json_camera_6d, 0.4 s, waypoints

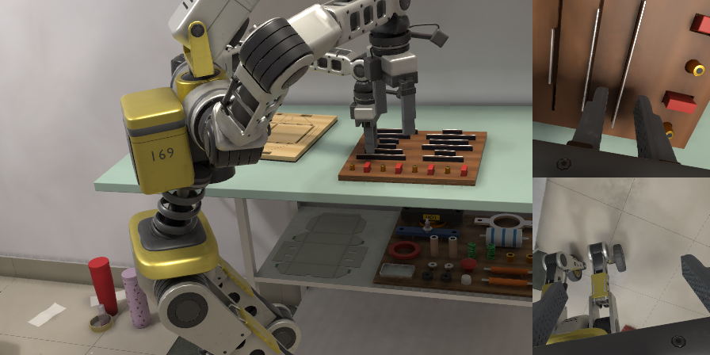R 226 -107 1349, 12 90 41, 25 37 -89, 110. L 268 -81 1941, 12 90 41, -33 43 -84, 26. Base. Camera 811, -12 -90 -41
{"right": {"position": [0.226, -0.107, 1.349], "rotation": [0.960, -0.211, 0.185, 0.254, 0.373, -0.892], "gripper": 0.110}, "left": {"position": [0.268, -0.081, 1.941], "rotation": [0.934, 0.033, -0.355, -0.335, 0.428, -0.840], "gripper": 0.026}, "base": [0.000, 0.000, 0.000]}

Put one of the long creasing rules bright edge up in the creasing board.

{"right": {"position": [0.226, -0.107, 1.349], "rotation": [0.960, -0.211, 0.185, 0.254, 0.373, -0.892], "gripper": 0.110}, "left": {"position": [0.269, -0.064, 1.949], "rotation": [0.934, 0.033, -0.355, -0.334, 0.428, -0.840], "gripper": 0.026}, "base": [0.000, 0.000, 0.000]}
